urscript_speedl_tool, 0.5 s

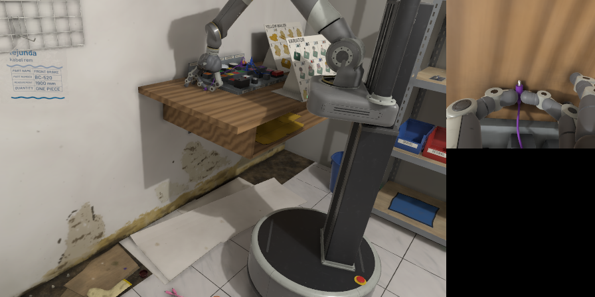R -49 485 1577, -12 99 7, -86 -14 50, 3, tips 0 -17 157, 30 95 176, 0 10 160, -30 94 176. Base. Camera 1351, 3 45 89, 100 -7 0

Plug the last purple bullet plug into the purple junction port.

speedl(in_tool([0.006, -0.001, 0.001, 0.00, 0.00, 0.00]), a=5)
rq_move(255)
set_thumb([0.000, -0.017, 0.009])
set_index([0.000, 0.000, 0.000])
set_middle([0.000, 0.027, 0.017])
set_ring([0.000, 0.000, 0.000])
set_base([0.000, 0.000, 0.000])
